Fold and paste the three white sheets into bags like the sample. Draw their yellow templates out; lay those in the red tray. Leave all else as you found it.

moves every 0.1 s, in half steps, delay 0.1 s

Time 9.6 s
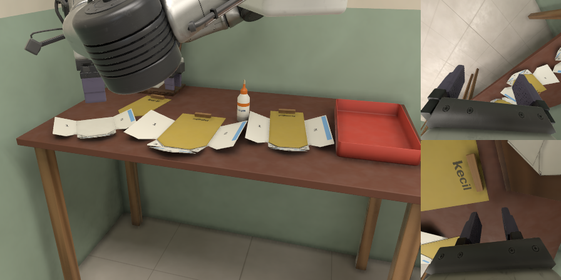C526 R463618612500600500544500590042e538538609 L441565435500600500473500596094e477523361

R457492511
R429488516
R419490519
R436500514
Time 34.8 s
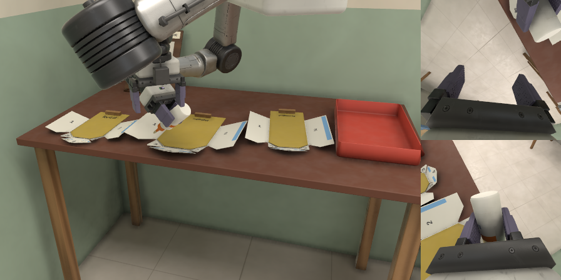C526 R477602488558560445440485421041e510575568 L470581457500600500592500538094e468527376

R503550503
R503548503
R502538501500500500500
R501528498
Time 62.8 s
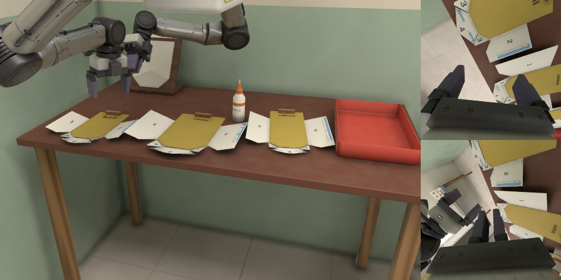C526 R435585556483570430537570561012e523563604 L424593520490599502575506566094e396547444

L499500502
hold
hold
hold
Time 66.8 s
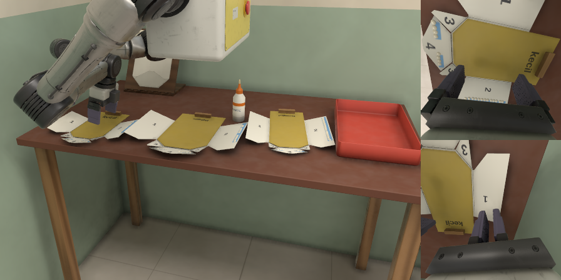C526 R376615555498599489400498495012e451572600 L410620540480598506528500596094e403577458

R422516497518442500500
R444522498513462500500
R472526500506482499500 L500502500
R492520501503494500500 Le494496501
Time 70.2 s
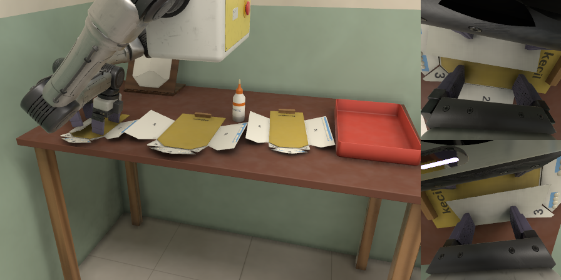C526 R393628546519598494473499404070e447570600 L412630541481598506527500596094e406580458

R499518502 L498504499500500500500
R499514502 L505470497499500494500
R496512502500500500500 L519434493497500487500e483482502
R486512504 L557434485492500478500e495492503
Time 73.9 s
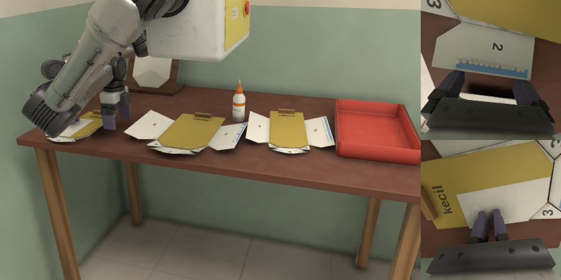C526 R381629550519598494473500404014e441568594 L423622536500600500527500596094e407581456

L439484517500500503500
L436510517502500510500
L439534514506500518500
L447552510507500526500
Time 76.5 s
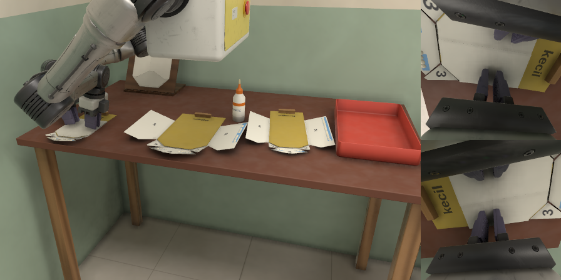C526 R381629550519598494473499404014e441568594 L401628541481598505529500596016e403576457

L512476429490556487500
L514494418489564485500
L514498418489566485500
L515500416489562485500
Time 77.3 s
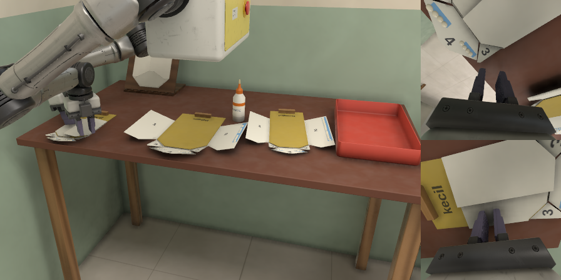C526 R381629550519598494473499404014e441567594 L405623513500600500586500551023e392567433

hold
hold
L501502498500500500500
hold
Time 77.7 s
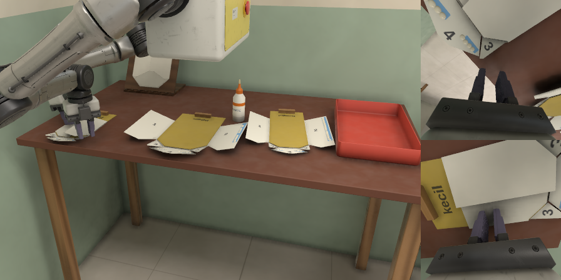C526 R381629550519598494473499404014e441567594 L405624511500600499587500550023e392566431

hold
L504516501500498500500
L504530501
L506534499
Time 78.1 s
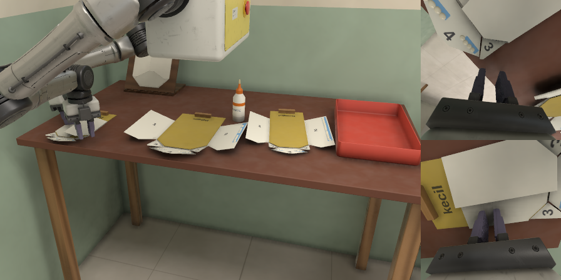C526 R381629550519598494473499404014e441567594 L405625511500600500587500550023e393567431

L503530500
L501518506
L495504512
L493488515
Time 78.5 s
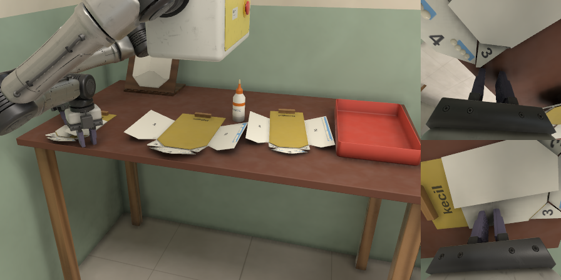C526 R381629550519598494473499404014e441567594 L405631511500600499586500550023e394569432

L491478514
L489474519
L483478527
R505512497500500497500 L479488535
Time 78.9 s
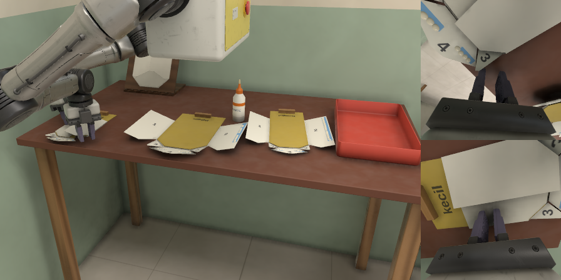C526 R381629550519598494473499404014e441567594 L404627515500600499586500550023e393568435

L478500536
L482510534
L483518533504500501500
L481518536521500512500
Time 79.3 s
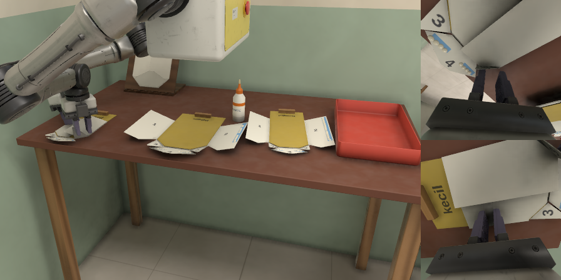C526 R381629550519598494473500404014e441567594 L399626522500600499586500550023e393567442

L482512531537500521500
L490508518528500516500
L496510505512500507477e502502491
L502510501
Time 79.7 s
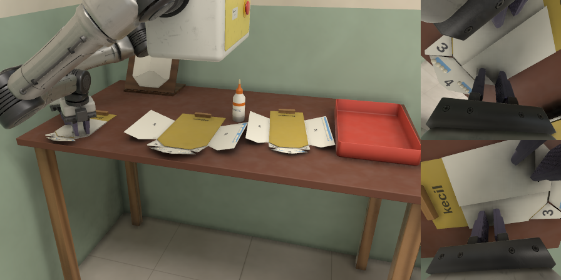C526 R381629550519598494473500404014e441567594 L395629528490598517586500550023e394570440

L502512501
hold
L503512500501500498500
hold
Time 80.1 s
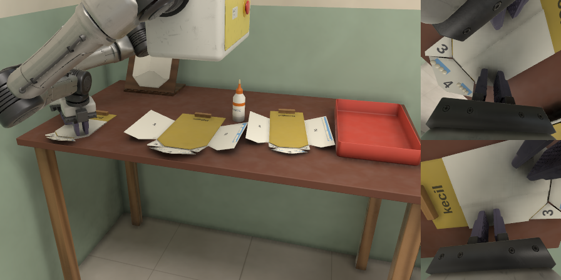C526 R381629550519598494473500404014e441567594 L395629529489598518586500550016e394569440

hold
hold
L504512495502500501523
L504512495505500504500
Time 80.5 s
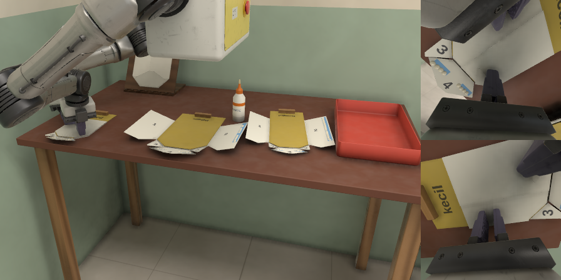C526 R381629550519598494473500404014e441567594 L395629529490598518586500551000e394569440

L504510495507500504500
L504512495506500502500
R510506498497500500500
R528482500492500504500
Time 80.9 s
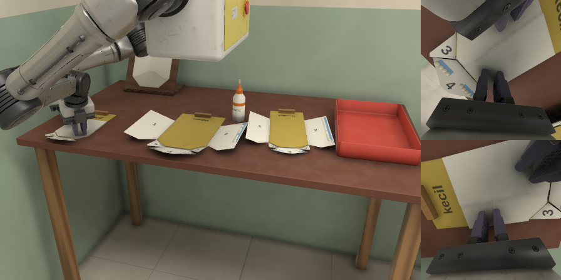C526 R381629550520598494473500404014e441567594 L394629528487597521586500551015e394569438

R552460507484500507500 L513508500500502500500
R572474516475498511500 L506486499497514500500
R578508518473498514500 L490462497494532501500
R555530509481498510500 L467460493492554501500
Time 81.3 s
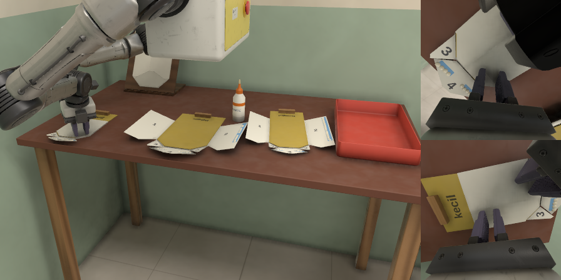C526 R390624551515598484474489404013e450568604 L395628529488597521588501547023e394569438

R519530503492500504500 L449476489487568503500
R498520499 L444492489486576504500
L447498492486578504500
L455502491487580503500
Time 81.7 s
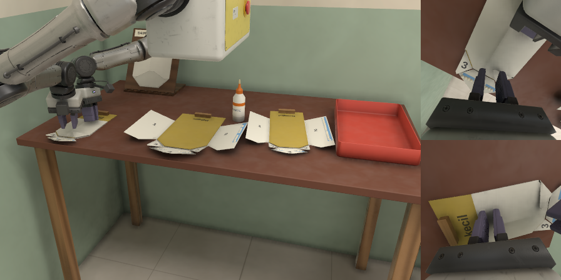C526 R397629553510597476475479405013e459571609 L386622527495598517600505503023e387558439

L454500490486580504500
L451500487486578504500e484464526
L448500491486578504500
L444502489487576503500
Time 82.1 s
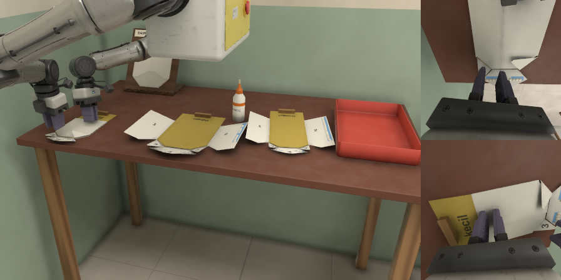C526 R397629553510597476476479405012e459571609 L376622525500600509585504448023e384551443

L442504488489568504500
L449508489492544504500
L465510495496522502500
L483508496
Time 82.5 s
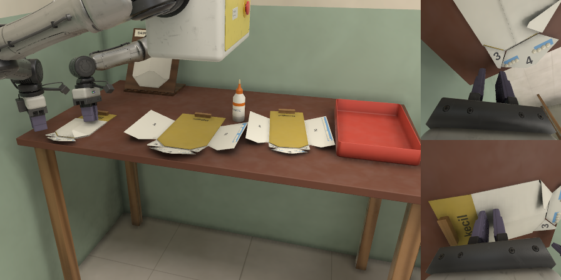C526 R397629553510597476476479405012e459571609 L364623523500600501553500415023e383547449

L496504499
hold
hold
hold
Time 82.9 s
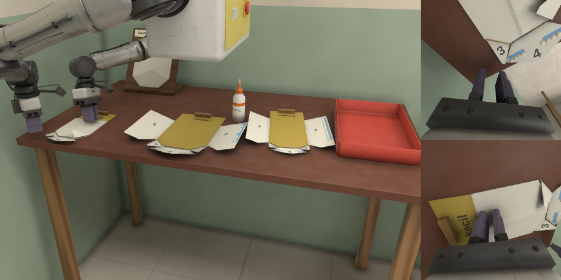C526 R396629553510597476476479405012e459571609 L361624522500600500550500414023e383548449

hold
hold
hold
hold
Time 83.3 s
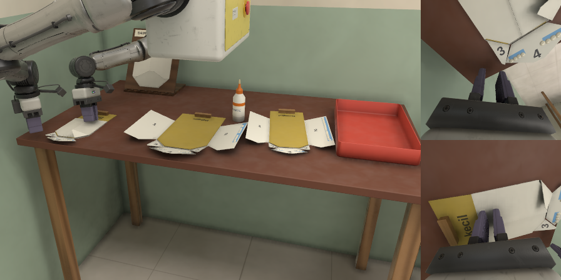C526 R396629553510597476476479405012e459571609 L362624523500600500550500414023e383548449

hold
L502516501
L500528503500502500500
L502534501
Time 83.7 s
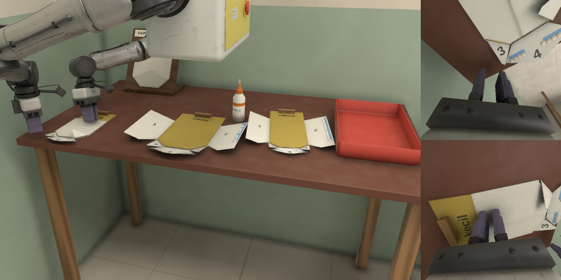C526 R396629553510597476476479405013e459571609 L361625523500600500551500414023e383548450

L501530498
L507518501
L513504506
L516490508
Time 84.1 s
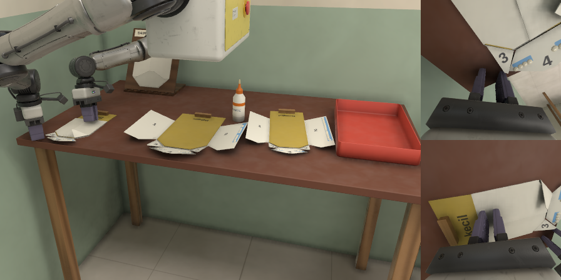C526 R396629553510597476476479405012e459571609 L362631523500600500550500413023e385551452

L516478508
L524476512e492482504
L531478518
L537488521
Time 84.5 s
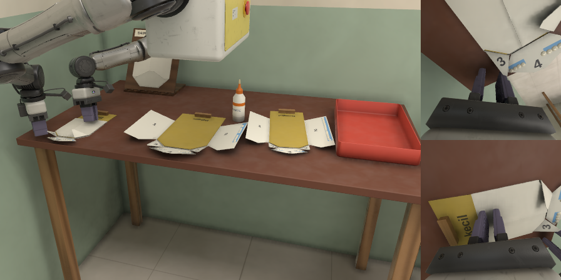C526 R396629553510597476476479405013e459571609 L365627525500600500550500413023e384549452

L540498520
L539510519
L536518519501500496500
L539518519512500479500
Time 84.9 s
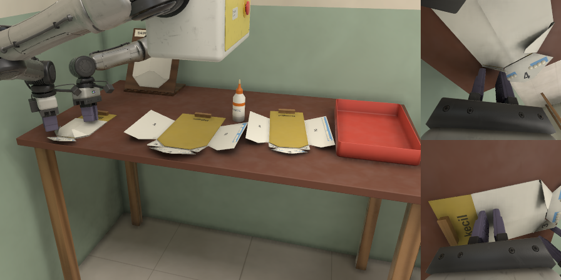C526 R396629553510597476476479405012e459571609 L372626529500600500550500413023e384549454

L536510519521500465500
L522508511516500472500
L509510505505500488477
L503512500501500498500
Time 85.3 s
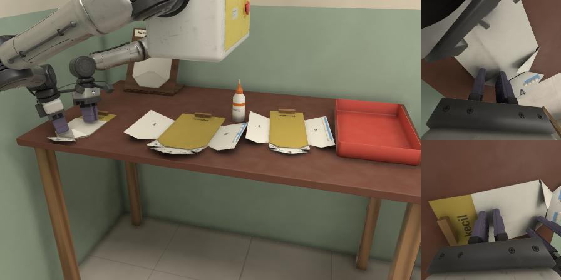C526 R396629553510597476476479405013e459571609 L379628533516598509550500413023e387555453

L501512498
hold
hold
hold
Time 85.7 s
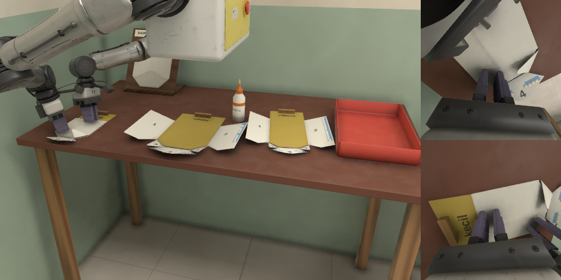C526 R396629553510597476475479405013e459571609 L379629533518598510550500413010e387555454

L504512498
hold
L504512498501500498523
L504512498502500494500
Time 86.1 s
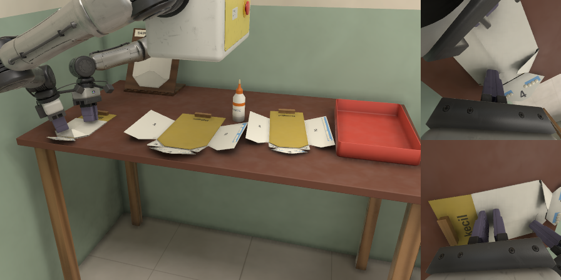C526 R396629553510597476475479405013e459571609 L379629533518598510550500413000e387555453

L504510498505500491500
hold
hold
hold
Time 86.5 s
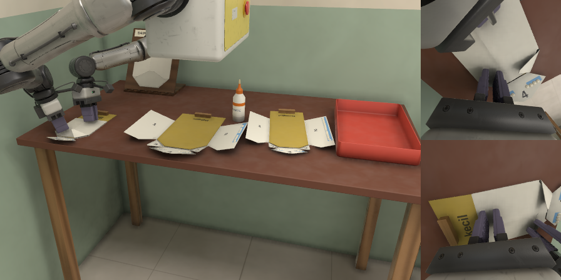C526 R396629553510597476475479405012e459571609 L378628534521597513550501413017e387556453

L506508490498498499518
L507488482494488501500
L506468468492476504500
L502464457489458509500
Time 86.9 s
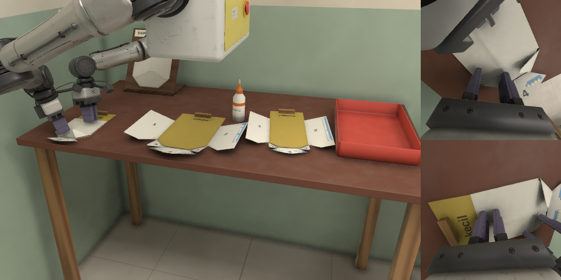C526 R396629552510597476476479405012e459571609 L379628533521597512552499415040e387555452

L502480444485444511500e484476448
L504496439483438512500e490482450
L504500439483436512500e493490455
L505502434484438513500
